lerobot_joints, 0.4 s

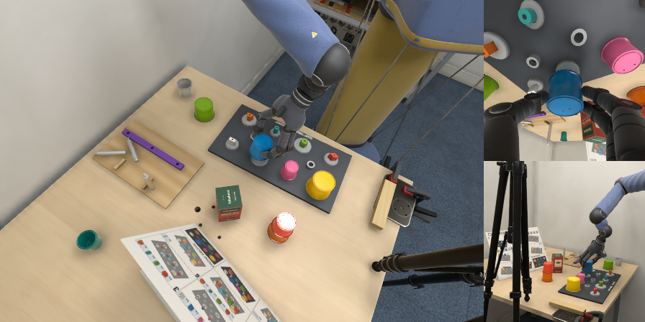R joints 57 84 -97 138 -79 -58 116, 373 -572 105, 24 -42 -87, 85 53 -3, 56, tips 0 -40 176, 15 39 178, -15 39 178. Torso joints 771. Base. Camera 831 -668 783, -49 4 -87, -4 100 7
{"j1.pos": 57.4, "j2.pos": 84.0, "j3.pos": -97.3, "j4.pos": 138.0, "j5.pos": -79.5, "j6.pos": -58.0, "j7.pos": 116.2, "grip.pos": 37, "thumb_x.pos": 0.0, "thumb_y.pos": -39.7, "thumb_z.pos": 176.4, "index_x.pos": 15.2, "index_y.pos": 39.4, "index_z.pos": 178.3, "middle_x.pos": -15.2, "middle_y.pos": 38.6, "middle_z.pos": 178.1, "t1.pos": 770.7, "forward.pos": 0.0, "left.pos": 0.0, "turn_left.pos": 0.0}

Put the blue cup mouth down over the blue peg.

{"j1.pos": 54.5, "j2.pos": 83.4, "j3.pos": -98.4, "j4.pos": 135.5, "j5.pos": -71.3, "j6.pos": -60.9, "j7.pos": 109.4, "grip.pos": 27, "thumb_x.pos": 0.0, "thumb_y.pos": -30.3, "thumb_z.pos": 174.6, "index_x.pos": 15.2, "index_y.pos": 32.6, "index_z.pos": 177.2, "middle_x.pos": -15.2, "middle_y.pos": 31.4, "middle_z.pos": 177.1, "t1.pos": 770.9, "forward.pos": 0.0, "left.pos": 0.0, "turn_left.pos": 0.0}
